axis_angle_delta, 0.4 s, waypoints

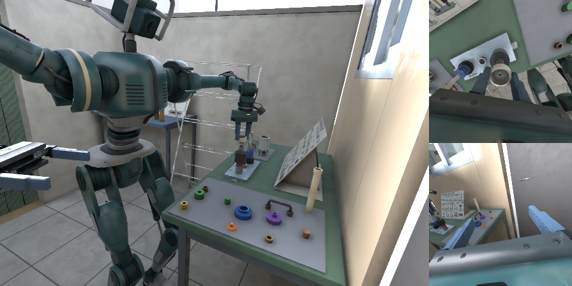R 320 -362 264, 82 57 -4, 57 -82 0, 110. L 339 327 184, 0 -1 -100, -46 -89 1, 41. Base. Camera 759 -516 458, -53 79 -31, 82 57 7

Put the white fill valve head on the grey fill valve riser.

right position: 0.0 0.0 0.0
left position: 0.2 0.0 -1.1; gripper: 3.1
base: 0.0 0.0 0.0
